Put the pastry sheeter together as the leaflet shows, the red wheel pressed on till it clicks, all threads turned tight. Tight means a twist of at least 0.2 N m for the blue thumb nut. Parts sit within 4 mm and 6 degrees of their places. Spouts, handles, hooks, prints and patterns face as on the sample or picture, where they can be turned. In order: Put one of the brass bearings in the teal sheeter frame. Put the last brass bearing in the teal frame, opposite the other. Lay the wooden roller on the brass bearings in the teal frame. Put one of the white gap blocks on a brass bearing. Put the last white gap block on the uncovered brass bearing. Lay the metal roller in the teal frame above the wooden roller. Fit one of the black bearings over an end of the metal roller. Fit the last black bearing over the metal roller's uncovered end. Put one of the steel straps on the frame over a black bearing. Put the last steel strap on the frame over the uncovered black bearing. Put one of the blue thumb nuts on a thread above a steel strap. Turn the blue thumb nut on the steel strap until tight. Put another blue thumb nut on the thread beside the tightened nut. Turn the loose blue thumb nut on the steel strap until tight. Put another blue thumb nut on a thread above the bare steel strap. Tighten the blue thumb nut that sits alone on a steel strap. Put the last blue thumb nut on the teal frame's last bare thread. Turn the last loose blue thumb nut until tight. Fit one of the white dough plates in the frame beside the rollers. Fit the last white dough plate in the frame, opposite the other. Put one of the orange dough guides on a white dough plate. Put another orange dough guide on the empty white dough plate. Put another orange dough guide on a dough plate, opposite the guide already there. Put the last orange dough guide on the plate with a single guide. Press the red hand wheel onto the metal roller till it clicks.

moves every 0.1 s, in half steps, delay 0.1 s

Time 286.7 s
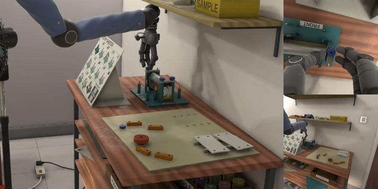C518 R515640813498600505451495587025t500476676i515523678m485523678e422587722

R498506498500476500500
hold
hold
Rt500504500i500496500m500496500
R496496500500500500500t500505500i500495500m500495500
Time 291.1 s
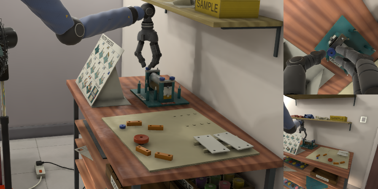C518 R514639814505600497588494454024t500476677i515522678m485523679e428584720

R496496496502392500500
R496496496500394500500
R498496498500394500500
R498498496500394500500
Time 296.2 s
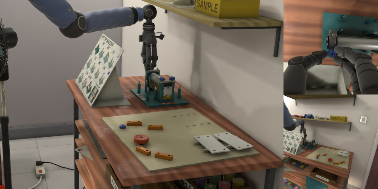C518 R514641814502600495537495407017t500480676i515519678m485519678e430578727

R494492497500408500500i500503500m500503500
R494494495500396500500
R496494496502392500500t500499501i500502500m500502500
R496496496502392500500
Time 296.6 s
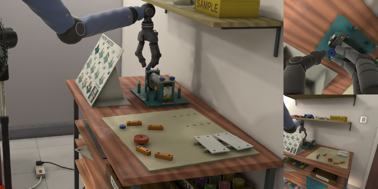C518 R514639814504600497584495446022t500477676i515522678m485522678e428584721

R496498496502392500500
R496498496500392500500t500499500
R498496496500394500500
R498496496502394500500
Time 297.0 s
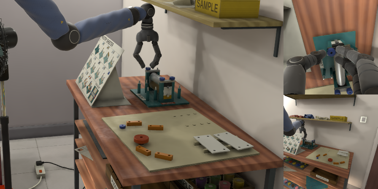C518 R514639813505600501597495523024t500476677i515523678m485523678e423589717

R500496496502392500500
R500496496500392500500
R500496498500394500500
R500496500500394500500
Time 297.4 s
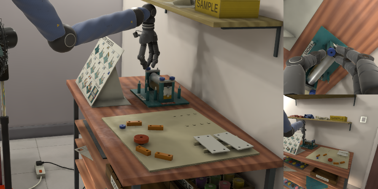C518 R514639812503600504551495586025t500475677i515523678m485523678e421591717

R500496498500394500500
R502496498500392500500
R502496498500396502500
R500502500500422502500
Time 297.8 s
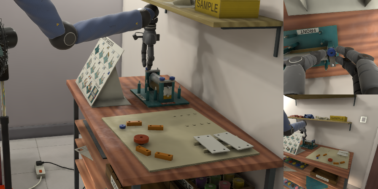C518 R515640812499600505474495596025t500475677i515523678m485523678e421588721

R498510500500452500500
R498506500500476500500
hold
hold
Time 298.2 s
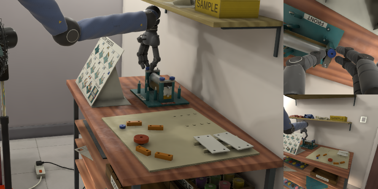C518 R515642813496600504437495577025t500475677i515523678m485523678e424585723

Rt500504500i500496500m500496500
Rt500505500i500495500m500495500
Rt500505500m500495500
Rt500503499i500498499m500498499
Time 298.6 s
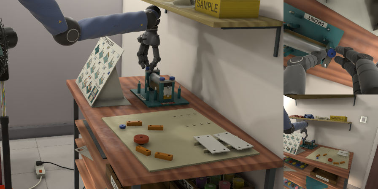C518 R515641813496600504436494577020t500478677i515520678m485520678e424585723

Rt500509496i500493497m500493497
Rt500516493i500488495m500488495
hold
Rt500515494i500489496m500489496
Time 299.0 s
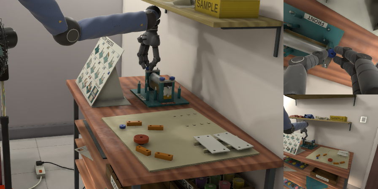C518 R515642813496600504437494577013t500482675i515517677m485517677e424585723

R496494500500508500500m500489496
R496496500500544500500
R494496499500582498500i500490497
R492494499500600498500
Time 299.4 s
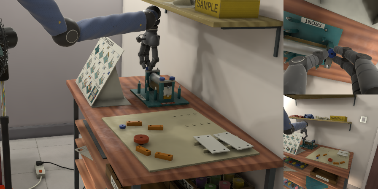C518 R515642812497600505455494589012t500482675i515516677m485517677e423586722

R494496499500604498500
R494496501500606498500t500513495i500492497m500490497
R494496501500606498500t500512495
R494496501500604500500i500493498m500491497
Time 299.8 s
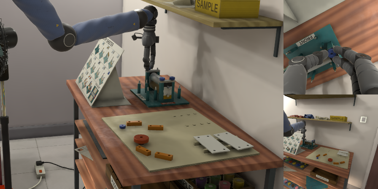C518 R514641812501600505530495595012t500482676i515516677m485517677e420590718

R496496504500604500500t500511496i500494498m500492497
R496496504500604498500
R496496504500604498500t500510496i500495498
R496496504500602498500m500493497
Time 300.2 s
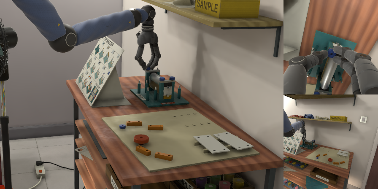C518 R514641813504600503588495547012t500482676i515516677m485517677e421591716

R498496504500604500500
R498496504500604500500m500493498
R498496504498604500500
R500496502498604500500
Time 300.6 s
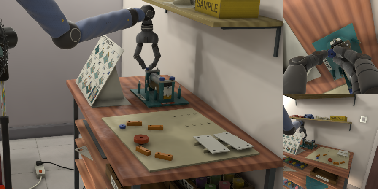C518 R514641813505600499596495472013t500482676i515516677m485517677e424588718

R500498502500604500500
R500496500500604500500
R500496500498598500500
R500498500498562500500
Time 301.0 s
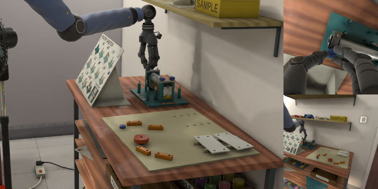C518 R514641814502600496549496413012t500482676i515516677m485517678e429581724

hold
hold
R498496498t500507498i500496499m500494498
R498492498500496500500t500502499i500499499m500498499
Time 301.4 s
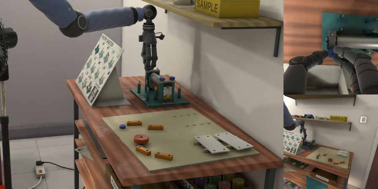C518 R514641814502600495533495406012t500482676i515516677m485517678e430577728

R496488498500484500500t500499500i500501500m500501500
R496484498500466500500t500498500i500502500m500503500
R496484498500434500500t500497500i500504500m500504500
R494490497500406500500t500496500m500504500
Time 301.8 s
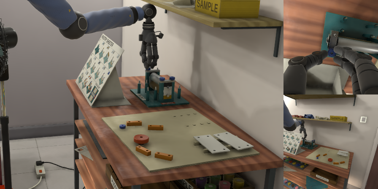C518 R514640814502600495550495413016t500480676i515518677m485519678e430579726

R494494495502394500500i500504501m500503500
R494496495502394500500t500497500
R496496496502392500500t500498501i500502501
R498496496500392500500m500501500
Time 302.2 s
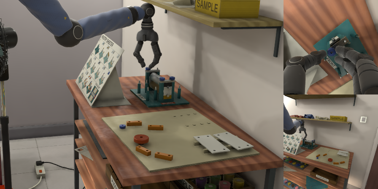C518 R514639814505600498596495473023t500476676i515522678m485522678e427586719

R498498496500392500500
R498496498502394500500i500501500
R496496496502394500500
R498496496500392500500
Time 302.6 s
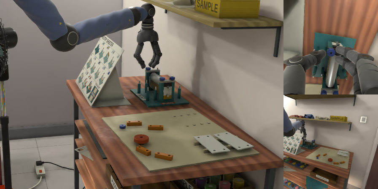C518 R514639813504600503586495551025t500475677i515523678m485523678e423590717

R500496496500394500500
R502496498500394500500
R500498498500392500500
R500496498500392502500
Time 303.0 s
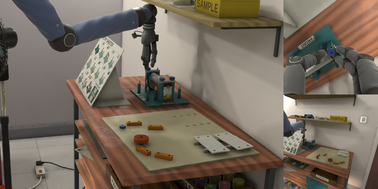C518 R514639813501600505523495597025t500475677i515523678m485523678e420591718

R500496498500394502500
R502496500500398500500
R500502500500422500500
R498508498500450500500
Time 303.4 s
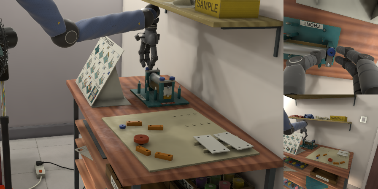C518 R515640813498600504449495586025t500475677i515523678m485523678e422587722

R498506498500476500500
hold
hold
Rt500505500i500496500m500496500
Rt500506500i500495500
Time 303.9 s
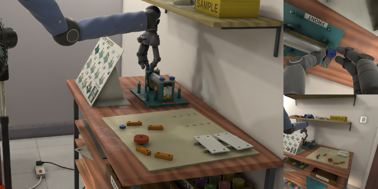C518 R515641812497600504436495577025t500475677i515523678m485523678e424585723

Rm500496500
Rt500503499i500498500
Rt500508497i500495498m500494498
Rt500513494i500491496m500490496
hold
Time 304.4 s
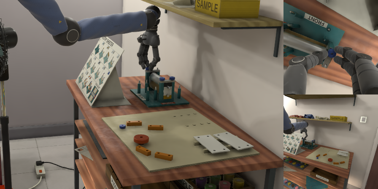C518 R515641812497600504436495577015t500481676i515518678m485519678e424585723

Ri500491497m500492497
R496494500500506500500t500512496m500492498
R496494500500542500500t500513495i500490497m500491497
R494496499500582500500i500491497
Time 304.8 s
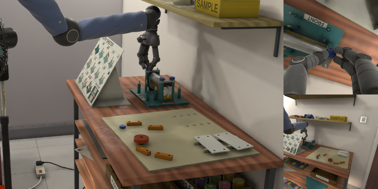C518 R515641812497600504441495580012t500483676i515517677m485517677e424585723

R492496499500602500500t500512495
R494496501500604498500t500511496i500493498m500494498
R494496501500604498500t500510496i500494498
R494496501500606498500t500509496m500495498
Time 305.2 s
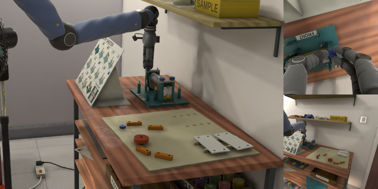C518 R514641812500600505510495599012t500482676i515517677m485517677e421589719

R494496503500606498500t500509497i500495498m500496499
R496496504500606498500t500508497
R496496504500604498500
R496496504500606498500t500508497i500496499m500497499
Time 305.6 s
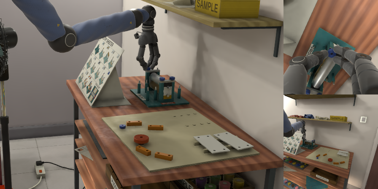C518 R514641813503600503577495564012t500482676i515516677m485517677e421591717

R498496504500606498500
R498496504500606500500t500507497
R498496504500604500500
R500496504500604498500i500497499
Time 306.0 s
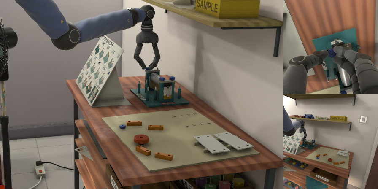C518 R514641813505600500600495492012t500482676i515517678m485517677e424589718

R500496502500606498500t500506498
R500496500500606500500e523452547
R502496500498606500500t500507498i500496498
R502498500498598500500
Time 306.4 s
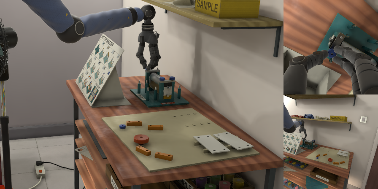C518 R514641814503600497565496424013t500482676i515517678m485517677e428582723

R500496498498562500500
R498496498
hold
hold
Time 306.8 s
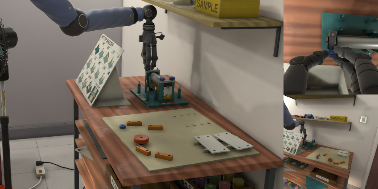C518 R514642814502600495533495406012t500483676i515517677m485517677e430576729

Rt500504498i500497499m500497499
R498494498500498500500t500501500i500499500m500499500
R496488498500484500500t500499500i500501500m500501500
R496484498500466498500t500498500i500502500m500502500
R496484496500436498500t500497500i500504500m500504500
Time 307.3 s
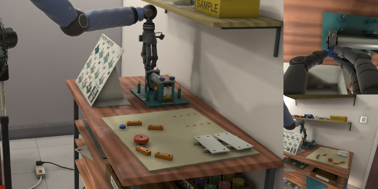C518 R514641814502600495537495407014t500481677i515518677m485518677e431576728

R494490495500412500500t500495500
R494496495500400502500
R494496497502398500500t500497500i500502501m500502501
R496496496502398500500
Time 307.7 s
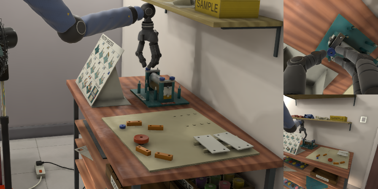C518 R514640814504600496582495444022t500477677i515521677m485521677e429583722

R496498496500398500500
R498496496500398500500
R498496496502398500500
R498494496502400500500
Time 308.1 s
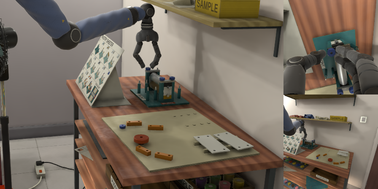C518 R514640813505600500598495517025t500476677i515523678m485523678e424589717

R496498496500400500500
R500498496500398500500
R502496498500398500500
R500494498500400500500
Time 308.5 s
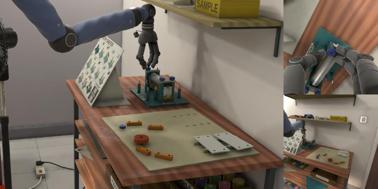C518 R514640813503600504560495580025t500476677i515523678m485523678e421591717

R500496498500400502500
R500496498500398502500
R500498498500402500500
R500504498500426500500
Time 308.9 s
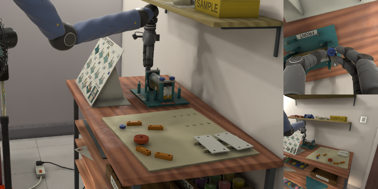C518 R515640812499600505488495599025t500476677i515523678m485523678e421589720

R500508500500452500500
R498506500500476500500
hold
hold
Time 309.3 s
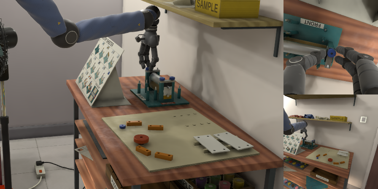C518 R515642813497600504450495587025t500476677i515523678m485523678e423587721

Rt500504500i500495500m500495500
Rt500505500i500494500m500494500
Rt500505500
Rt500506498i500495498m500495498
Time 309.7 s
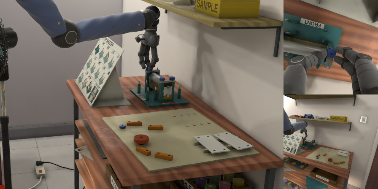C518 R515642813497600504450495586018t500479677i515519679m485519679e423587721

Rt500510496i500493497m500492497
Rt500509496m500493497
R498496498500506500500i500493498m500493498
R496494498500540500500
R494494499500578500500t500509497i500492498m500493498
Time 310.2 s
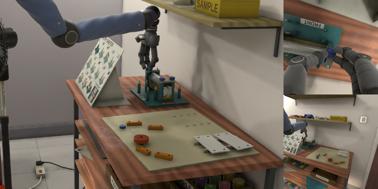C518 R515642813497600504452495587014t500481676i515517678m485517678e423587721

R494496499500598498500
R494496499500600498500
R494496501500598498500t500507498i500495498m500495498
R494496501500598500500t500506498
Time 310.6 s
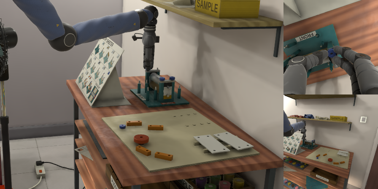C518 R514641812500600505515495599012t500482676i515516678m485516678e420591718

R494496501500600500500t500505498i500496498m500497499
R496496502500598498500i500497498
R496496504500598498500t500504499i500497499m500498499
R496496504500600498500
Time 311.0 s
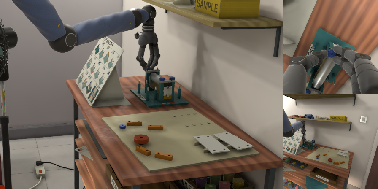C518 R514642813503600503577495564013t500481676i515516678m485516678e421591717

R496496504500598498500t500506498m500496499
R498498502500598500500
R498498502500600500500
R498498502500600500500t500505499
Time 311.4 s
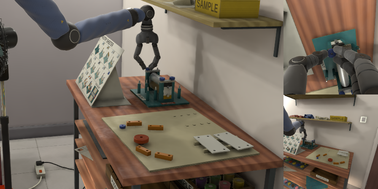C518 R514641813505600500600495495013t500482676i515516678m485517678e424588718

R500498502500598500500t500504499m500496499
R500496502498598500500i500498499
R500498500498598500500t500503499i500499500m500497499
R500498500498594500500t500502499
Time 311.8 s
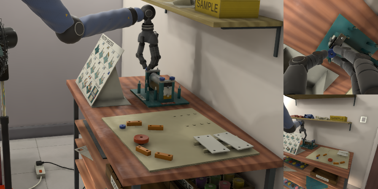C518 R514641814504600497571495429013t500482676i515516678m485517678e428582724

R498498500500560500500i500501500m500498499
Rt500502499
R496496498m500496498
Rt500505499i500499500m500493498
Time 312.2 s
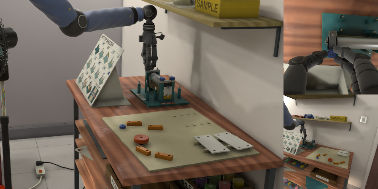C518 R514642814502600496532495406014t500481676i515515677m485519678e430577729

Rt500505499m500494499
R496498498t500502500i500499500m500498500
R496500498498498500500t500499500i500501500m500501500
R496496498498484500500t500497500i500503500m500503500
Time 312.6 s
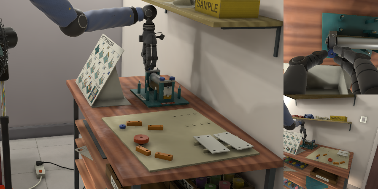C518 R514641814502600496533495406014t500481677i515515677m485519679e430576729

R494490497500466500500t500496500i500504500m500504500
R494488497500440500500t500496500i500504500m500504500
R496490496500418500500t500498500i500503500
R496492496502408500500i500503501
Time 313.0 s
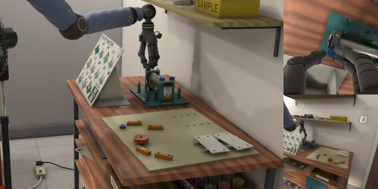C518 R514641814503600495562494422022t500477677i515519677m485523679e430579725

R496494496502406500500t500499500i500503501
R496496498502406500500
R496498498500410500500i500502500m500499500
R496504502500430500500
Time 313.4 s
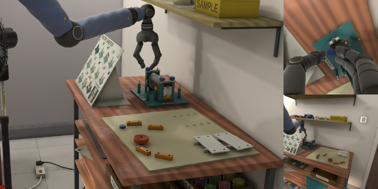C518 R514640814505600499598495480025t500476677i515522678m485524679e426586719

R496512504502454500500
R496508504502478500500
hold
hold
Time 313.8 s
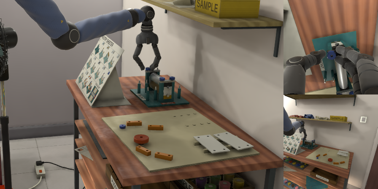C518 R514642814505600501599495510025t500475677i515523678m485523679e423589718

Rt500505500i500496500m500494499
Ri500495500
Rt500505500m500499500
Rt500505500i500495500
Rt500501500i500495500
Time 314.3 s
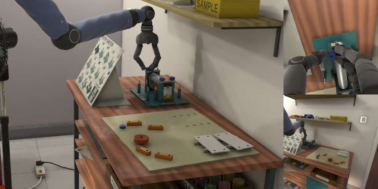C518 R514642814505600501599495509018t500480677i515519678m485521679e423589718

Ri500495500m500499499
R498498498i500495500
Ri500495500
Ri500495500
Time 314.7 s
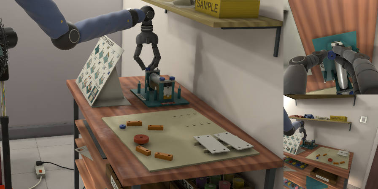C518 R514642814505600501599495509015t500480677i515514678m485522678e423589718

Ri500494500m500499500
Rt500507498i500496498m500495499
Rt500518492i500489494m500487495
Rt500527487i500482490m500479492
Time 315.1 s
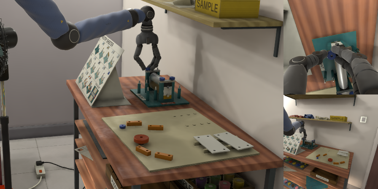C518 R514643814505600501599495509012t500481677i515510678m485522678e423589718

Rt500528485i500481490m500477490
Ri500484492m500476490
Rt500527486i500486493m500475490
hold
Ri500487494
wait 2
R500494498500504500500
R500494498500526500500
